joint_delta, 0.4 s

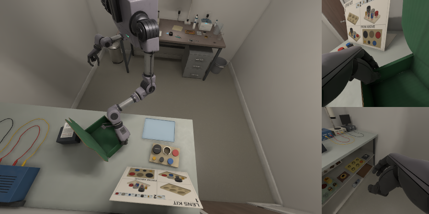R joints -40 18 135 12 -49 52, 305 -268 158, 19 50 -85, 89 -45 -7, 36, tips 15 21 124, 23 72 125, 5 73 125, -11 40 66, -27 38 59. L joints 4 13 81 -28 -78 112, 455 479 75, 31 6 -95, 20 -98 1, 4, tips 16 -37 124, 21 -56 125, 5 -57 125, -12 -43 56, -28 -40 51. Torso joints 739. Base. Camera 408 782 938, -36 -37 -86, -79 60 7

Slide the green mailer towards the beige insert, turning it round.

R500500500501499500500t500500500i500500500r500500499l500500500 L504475501471425577496t503480492i499510496m500509496r500500500l500500500 B500500500
